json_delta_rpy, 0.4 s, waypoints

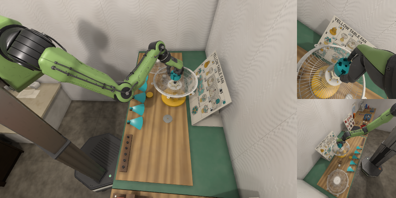R 552 -470 241, 2 0 -100, 46 -89 1, 31, tips 14 15 124, 15 77 125, 6 45 63, -10 43 55. Base. Camera -92 -714 887, 50 36 -79, 51 -86 -7

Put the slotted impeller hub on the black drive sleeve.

{"arm": {"position": {"x": -0.1, "y": 0.2, "z": -3.7}, "rotation": {"roll": 0.1, "pitch": -0.1, "yaw": 0.0}, "grip": 0.16, "thumb": {"thumb_x": 1.1, "thumb_y": 21.2, "thumb_z": -3.9}, "index": {"index_x": 2.5, "index_y": -21.8, "index_z": -5.0}, "middle": {"middle_x": 0.0, "middle_y": 0.0, "middle_z": -0.1}, "ring": {"ring_x": 0.0, "ring_y": 0.0, "ring_z": -0.1}}}
